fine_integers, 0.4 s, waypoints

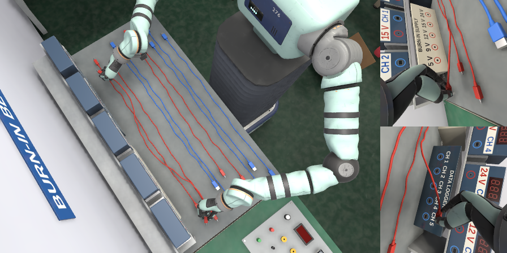R 594 -257 110, 43 -59 -68, 81 59 -1, 2, tips 13 29 105, 13 49 105, 6 37 54. L 585 394 64, 38 48 -79, -70 71 9, 2, tips 13 -29 104, 14 -49 105, 5 -37 54. Base. Camera 607 311 1094, -16 -20 -97, -81 58 1
59405,-25683,11011,10724,21127,-4749,166,1251,2879,10453,1331,4903,10474,552,3708,5376,58538,39374,6448,-9203,23633,4324,165,1289,-2910,10415,1372,-4930,10493,506,-3739,5379,0,0,0

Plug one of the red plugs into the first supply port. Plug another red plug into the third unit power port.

55862,-16394,16462,5510,23128,-2974,0,1341,3842,10134,1438,4131,10200,544,3700,5396,56002,36602,7278,-4421,25508,2982,57,1453,-3807,10121,1488,-4111,10202,502,-3734,5353,5,-10,2
